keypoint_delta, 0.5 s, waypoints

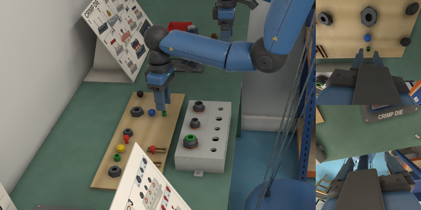R 175 727 1461, 0 100 0, 21 0 98, 94. L -51 809 1220, 0 100 0, 41 0 91, 31. Base. Camera 857, -5 55 83, 100 8 0

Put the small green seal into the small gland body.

R500500500 L500527500500500500499500501 B500500500
